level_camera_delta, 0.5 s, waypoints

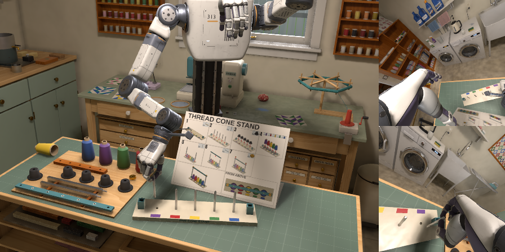R -114 717 1150, -4 100 -5, -55 -6 -83, 0, tips 18 36 106, 19 54 108, 7 45 65, -10 43 57, -22 41 52. L 121 206 1220, 0 100 0, -17 0 99, 96, tips 15 12 123, 21 -106 124, 4 -106 125, -13 -107 122, -28 -104 102. Base. Camera 840, 1 40 92, 100 -2 0

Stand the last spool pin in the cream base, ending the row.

R510524484500494500501t500503498i500497498m500500500r500500500l501500500 L500500501 B500500500
